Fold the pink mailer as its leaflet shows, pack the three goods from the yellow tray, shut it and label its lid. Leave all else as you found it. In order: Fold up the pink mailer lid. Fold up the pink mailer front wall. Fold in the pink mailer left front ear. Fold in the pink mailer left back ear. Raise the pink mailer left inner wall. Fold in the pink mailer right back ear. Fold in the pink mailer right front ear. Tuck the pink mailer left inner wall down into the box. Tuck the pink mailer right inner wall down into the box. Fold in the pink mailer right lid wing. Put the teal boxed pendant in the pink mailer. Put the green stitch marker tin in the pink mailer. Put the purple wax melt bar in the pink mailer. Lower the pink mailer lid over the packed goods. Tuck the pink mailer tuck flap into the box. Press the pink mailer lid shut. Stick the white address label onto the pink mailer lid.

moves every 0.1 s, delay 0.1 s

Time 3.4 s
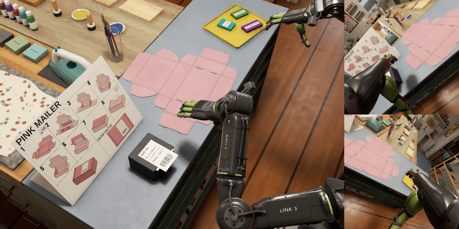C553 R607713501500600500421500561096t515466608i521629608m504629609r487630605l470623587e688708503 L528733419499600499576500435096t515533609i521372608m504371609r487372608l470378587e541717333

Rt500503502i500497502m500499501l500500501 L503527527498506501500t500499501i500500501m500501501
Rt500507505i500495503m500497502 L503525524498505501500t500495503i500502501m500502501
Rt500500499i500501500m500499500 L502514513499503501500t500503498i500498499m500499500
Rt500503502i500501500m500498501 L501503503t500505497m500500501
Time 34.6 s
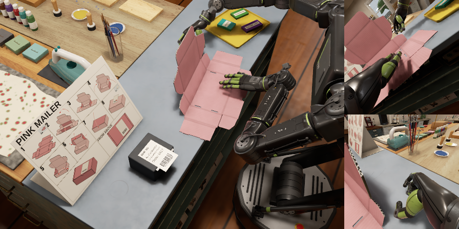C553 R527762544500581441400499500029t516517607i516577608m506544574r490540566l479539560e629718577 L574775489479597513583524449018t555396574i527357597m506370621r482355598l460377585e566751403

R548494496508484506500 L497496491501500502500m499481486
R545495490509483505500 L497495491501500502500m499484486
R539495485510484504500 L497495491502500502500m499487487
R532495480510484504500 L497495491502500503500m500493493
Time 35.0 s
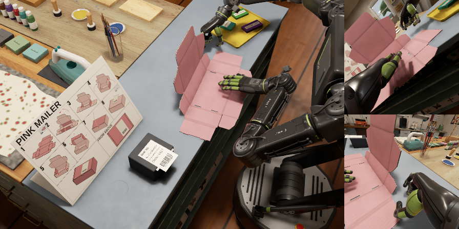C553 R545761544504587452403493478029t516517607i516577608m506544574r490540566l479539560e641715581 L572773486477596514582527450026t555396574i527357597m505353609r482355598l460377585e565750400

R525495477510484504500 L497496491502500503500
R519496475511485503500 L497496491501500503500
R513496474511485503500 L496496491501499502500
R508497472511485503500e488496499 L497496491502500502500
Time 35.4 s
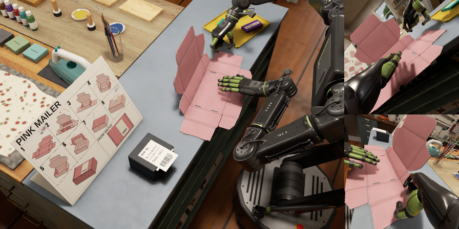C553 R556760535508595469411493455029t516517607i516577608m506544574r490540566l479539560e645713582 L570771482472595517581532451030t555396574i527357597m505346602r482355598l460377585e565749396

R503497471511485503500 L497496491502500503500
R498497470511486504500 L497495491501500503500
R494499469511485504500 L497495491501500503500e497495492
R491499468511485504500 L497496491502500503500e497494491
